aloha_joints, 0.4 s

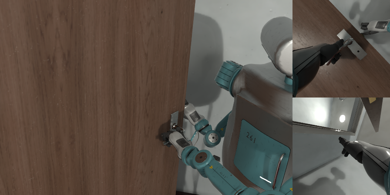R joints -57 12 7 121 -112 -98 88, 71 -510 992, -12 -99 6, 48 -1 88, 0, tips 64 96 80, 23 80 105, 5 84 111. L joints 70 1 -98 97 6 -12 58, 304 -267 978, 2 -67 -74, -2 74 -67, 0, tips 65 -96 79, 23 -57 86, 5 -54 86. Torso joints 325. Camera 1011 614 1790, -50 -73 -47, -84 55 4
[1.227, 0.020, -1.710, 1.690, 0.108, -0.208, 1.017, 0.00, 0.065, -0.096, 0.079, 0.023, -0.057, 0.086, 0.005, -0.054, 0.086, -0.993, 0.217, 0.124, 2.108, -1.960, -1.719, 1.530, 0.00, 0.064, 0.096, 0.080, 0.023, 0.080, 0.105, 0.005, 0.084, 0.111, 0.325]

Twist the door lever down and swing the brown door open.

[1.298, 0.198, -1.763, 1.831, 0.140, -0.081, 1.005, 0.00, 0.064, -0.096, 0.080, 0.022, -0.055, 0.082, 0.005, -0.051, 0.081, -0.993, 0.217, 0.124, 2.108, -1.958, -1.718, 1.530, 0.00, 0.064, 0.096, 0.080, 0.023, 0.080, 0.105, 0.005, 0.084, 0.111, 0.325]
